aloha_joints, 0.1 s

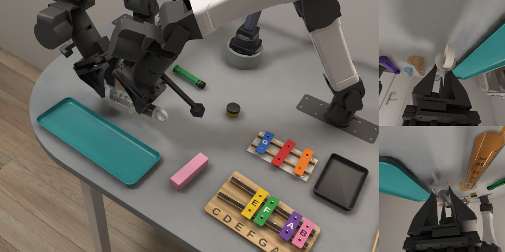R joints 9 8 117 48 53 -78, 359 -183 841, 1 61 -79, -100 0 -1, 31. L joints 48 34 79 45 70 -39, 359 -74 847, -1 -49 -87, 100 -1 0, 19. Camera 865 327 1486, -60 -33 -73, -55 84 7
[0.831, 0.593, 1.372, 0.788, 1.228, -0.678, 0.26, 0.157, 0.139, 2.041, 0.835, 0.921, -1.370, 0.41]

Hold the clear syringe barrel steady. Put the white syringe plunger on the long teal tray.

[0.853, 0.540, 1.471, 0.681, 1.287, -0.680, 0.12, 0.156, 0.151, 2.025, 0.852, 0.926, -1.385, 0.28]
